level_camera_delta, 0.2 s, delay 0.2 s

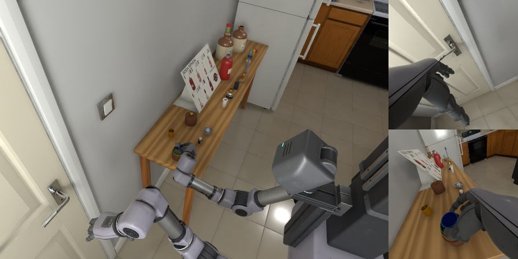R 21 1037 854, -53 64 55, 77 9 64, 24, tips 15 19 124, 23 71 126, 5 45 63, -12 43 56, -28 40 51. L -182 831 326, 0 100 0, 95 0 -32, 96, tips 15 12 123, 26 -105 124, 5 -106 125, -16 -106 122, -40 -102 103. Base. Camera 1892, 7 72 69, 100 -9 0

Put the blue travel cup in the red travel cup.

R501501500500500500502t500499500i500502500m500500500r500500500l500500500 L500500500
